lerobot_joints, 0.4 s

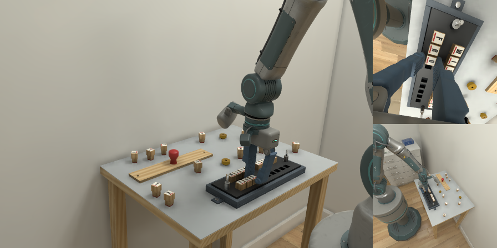R joints 18 20 132 1 26 78, 404 -121 39, 2 0 -100, 99 -12 2, 24. Torso joints 109. Camera -35 643 494, 63 -70 -34, -74 -67 2
{"j1.pos": 18.2, "j2.pos": 20.2, "j3.pos": 132.3, "j4.pos": 1.0, "j5.pos": 26.1, "j6.pos": 77.8, "grip.pos": 26, "t1.pos": 109.4}

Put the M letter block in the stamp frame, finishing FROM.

{"j1.pos": 20.7, "j2.pos": 17.0, "j3.pos": 129.9, "j4.pos": 1.1, "j5.pos": 31.9, "j6.pos": 72.2, "grip.pos": 32, "t1.pos": 109.4}
